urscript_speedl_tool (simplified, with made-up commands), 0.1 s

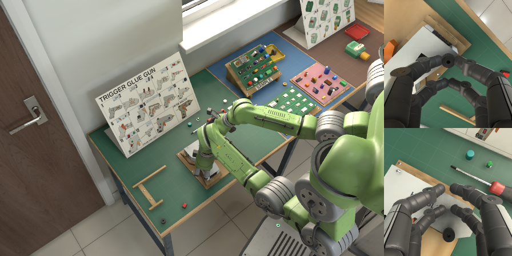R 64 1191 832, -49 85 21, 39 -1 92, 6, tips 18 -11 147, 18 10 146, -18 11 147, -18 -11 147. L 38 1198 649, -7 100 1, -24 0 -97, 14, tips 19 15 146, 18 -15 147, -18 -5 143, -18 7 143. Base. Camera 2009, 0 81 58, 100 0 0

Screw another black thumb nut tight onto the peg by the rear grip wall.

right: speedl(in_tool([0.000, 0.000, 0.000, 0.00, 0.00, 0.00]), a=5)
right: rq_move(244)
right: set_thumb([0.000, 0.000, 0.000])
right: set_index([0.000, 0.000, 0.000])
right: set_middle([0.000, 0.000, 0.000])
right: set_ring([0.000, 0.000, 0.000])
left: speedl(in_tool([0.007, -0.035, 0.000, 0.15, 0.00, 2.19]), a=5)
left: rq_move(255)
left: set_thumb([0.000, 0.000, 0.000])
left: set_index([0.000, 0.000, 0.000])
left: set_middle([0.000, 0.000, 0.000])
left: set_ring([0.000, 0.000, 0.000])
set_base([0.000, 0.000, 0.00])
